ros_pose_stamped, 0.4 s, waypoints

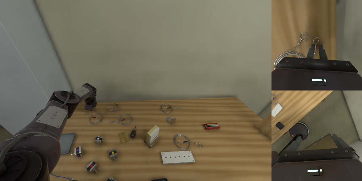R 343 -520 1259, 0 0 -100, 0 -100 0, 110. L 541 675 773, 18 32 -93, 91 31 28, 16. Base. Head 28 37. Camera 132 42 1461, 70 37 -61, 47 -88 0
right_pose: {position: {x: 0.3425, y: -0.5203, z: 1.2591}, orientation: {x: -1.000, y: 0.000, z: 0.001, w: 0.000}}
right_gripper: {position: 0.1100}
left_pose: {position: {x: 0.5414, y: 0.6748, z: 0.7728}, orientation: {x: -0.558, y: -0.809, z: -0.184, w: 0.016}}
left_gripper: {position: 0.0162}
base: {forward: 0.0000, left: 0.0000, turn_left: 0.000}
head: {pan: 0.489, tilt: 0.647}

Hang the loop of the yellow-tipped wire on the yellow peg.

right_pose: {position: {x: 0.3426, y: -0.5203, z: 1.2591}, orientation: {x: -1.000, y: 0.000, z: 0.001, w: 0.001}}
left_pose: {position: {x: 0.5409, y: 0.6748, z: 0.7725}, orientation: {x: -0.556, y: -0.810, z: -0.185, w: 0.020}}
left_gripper: {position: 0.0002}
base: {forward: 0.0001, left: 0.0000, turn_left: 0.000}
